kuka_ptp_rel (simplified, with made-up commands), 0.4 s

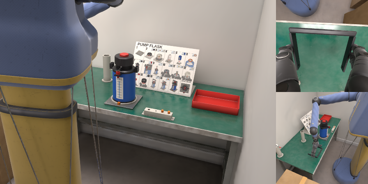R joints 81 -5 -118 95 -64 -11 111, 548 221 106, 0 0 -100, 20 98 0, 152, tips 0 -100 172, 15 99 173, -15 100 173. Torso joints 873. Base. Camera -1064 -569 846, 89 13 -43, 16 -99 2

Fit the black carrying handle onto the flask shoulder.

PTP_REL {A1 0.02, A2 -0.15, A3 0.01, A4 0.06, A5 -0.12, A6 -0.08, A7 0.22}
SET_base({forward -44.1, left 43.3, turn_left -5.45})
